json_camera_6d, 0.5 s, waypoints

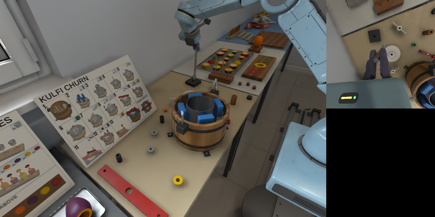R 169 -301 870, 39 44 81, 71 41 -57, 9. Base. Camera 564, -6 -78 -62
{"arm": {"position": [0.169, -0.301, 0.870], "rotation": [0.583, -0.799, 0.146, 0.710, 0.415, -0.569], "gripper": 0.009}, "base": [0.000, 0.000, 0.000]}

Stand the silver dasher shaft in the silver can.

{"arm": {"position": [0.148, -0.247, 0.676], "rotation": [0.550, -0.818, 0.168, 0.742, 0.386, -0.548], "gripper": 0.000}, "base": [0.000, 0.000, 0.000]}
